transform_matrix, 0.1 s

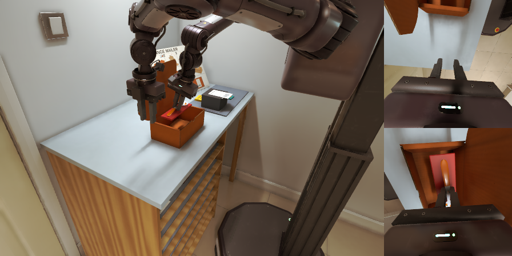R 511 70 128, 27 0 -96, 96 0 27, 10. L 484 293 182, 0 0 -100, -100 0 0, 28. Base. Camera 81 774 513, 39 -77 -51, -88 -47 4
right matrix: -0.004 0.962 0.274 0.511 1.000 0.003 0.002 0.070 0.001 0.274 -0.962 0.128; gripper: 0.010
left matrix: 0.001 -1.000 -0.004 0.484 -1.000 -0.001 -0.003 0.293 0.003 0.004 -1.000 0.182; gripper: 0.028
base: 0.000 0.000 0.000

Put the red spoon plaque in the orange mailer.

right matrix: -0.003 0.962 0.273 0.526 1.000 0.003 0.002 0.068 0.001 0.273 -0.962 0.101; gripper: 0.000
left matrix: 0.001 -1.000 -0.004 0.484 -1.000 -0.001 -0.001 0.293 0.001 0.004 -1.000 0.182
